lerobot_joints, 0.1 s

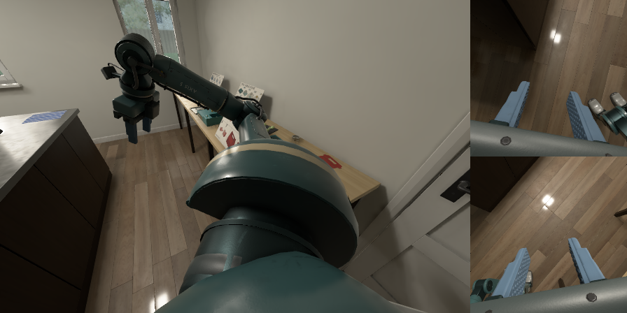R joints 71 77 -38 113 -96 105 24, 426 -404 381, 39 -5 -92, 9 -99 9, 52. L joints 27 53 -34 116 -127 81 -6, 460 250 119, 36 -17 -92, -71 -69 -15, 50. Torso joints 503. Base. Head -74 35. Camera 52 -84 587, 22 -79 -58, -96 -27 0
{"right_j1.pos": 71.4, "right_j2.pos": 77.0, "right_j3.pos": -38.1, "right_j4.pos": 112.7, "right_j5.pos": -96.4, "right_j6.pos": 104.8, "right_j7.pos": 23.8, "right_grip.pos": 47, "left_j1.pos": 27.4, "left_j2.pos": 52.8, "left_j3.pos": -33.8, "left_j4.pos": 116.1, "left_j5.pos": -126.9, "left_j6.pos": 80.6, "left_j7.pos": -5.8, "left_grip.pos": 46, "t1.pos": 502.9, "forward.pos": 0.0, "left.pos": 0.0, "turn_left.pos": 0.0, "pan.pos": -74.4, "tilt.pos": 35.4}

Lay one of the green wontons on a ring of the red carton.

{"right_j1.pos": 71.2, "right_j2.pos": 77.2, "right_j3.pos": -38.1, "right_j4.pos": 112.6, "right_j5.pos": -96.3, "right_j6.pos": 104.6, "right_j7.pos": 23.6, "right_grip.pos": 47, "left_j1.pos": 27.6, "left_j2.pos": 52.7, "left_j3.pos": -33.9, "left_j4.pos": 116.1, "left_j5.pos": -127.0, "left_j6.pos": 80.8, "left_j7.pos": -5.7, "left_grip.pos": 46, "t1.pos": 502.9, "forward.pos": 33.2, "left.pos": -21.3, "turn_left.pos": -2.4, "pan.pos": -74.4, "tilt.pos": 35.5}
